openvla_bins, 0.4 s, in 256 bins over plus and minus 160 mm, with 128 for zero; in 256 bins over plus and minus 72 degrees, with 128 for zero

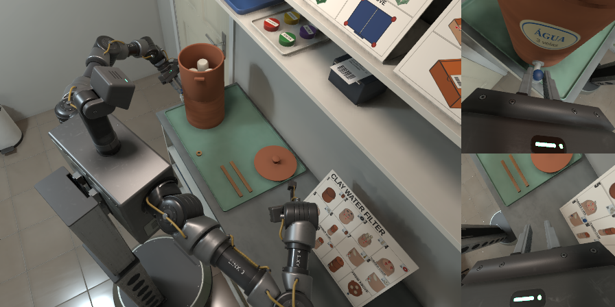R 172 197 1164, -10 11 99, 98 -15 12, 26. L -253 -328 1717, 54 72 43, -53 69 -50, 21. Base. Camera 1317, 1 -58 -81

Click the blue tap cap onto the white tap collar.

128 128 128 128 128 128 61 128 130 131 128 128 128 1 128 128 128
